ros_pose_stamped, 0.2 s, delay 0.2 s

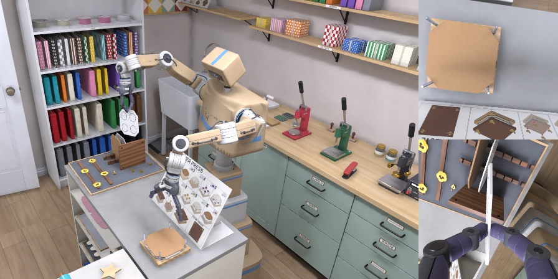R 493 -276 1187, 2 20 -98, -89 -44 -11, 0, tips 0 -6 145, 0 7 146. L 552 423 1022, 23 2 -97, 32 -95 5, 126, tips 0 96 131, 0 -96 133. Base. Camera 1002 1563 2031, -44 -76 -48, -88 47 5
right_pose: {position: {x: 0.4934, y: -0.2765, z: 1.1868}, orientation: {x: -0.847, y: 0.522, z: 0.042, w: 0.090}}
right_gripper: {position: 0.0000}
right_thumb: {thumb_x: 0.0000, thumb_y: -0.0063, thumb_z: 0.1454}
right_index: {index_x: 0.0000, index_y: 0.0072, index_z: 0.1459}
left_pose: {position: {x: 0.5515, y: 0.4235, z: 1.0220}, orientation: {x: 0.979, y: 0.164, z: 0.117, w: 0.007}}
left_gripper: {position: 0.1261}
left_thumb: {thumb_x: 0.0000, thumb_y: 0.0962, thumb_z: 0.1308}
left_index: {index_x: 0.0000, index_y: -0.0959, index_z: 0.1326}
base: {forward: 0.0000, left: 0.0000, turn_left: 0.000}

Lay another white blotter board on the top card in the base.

right_pose: {position: {x: 0.4626, y: -0.2143, z: 1.2454}, orientation: {x: -0.921, y: 0.246, z: 0.068, w: 0.294}}
right_thumb: {thumb_x: 0.0000, thumb_y: 0.0089, thumb_z: 0.1373}
right_index: {index_x: 0.0000, index_y: -0.0148, index_z: 0.1337}
left_pose: {position: {x: 0.5179, y: 0.3381, z: 1.1140}, orientation: {x: 0.953, y: 0.290, z: 0.078, w: 0.045}}
left_thumb: {thumb_x: 0.0000, thumb_y: 0.0961, thumb_z: 0.1308}
left_index: {index_x: 0.0000, index_y: -0.0966, index_z: 0.1319}
base: {forward: 0.0000, left: 0.0001, turn_left: 0.000}
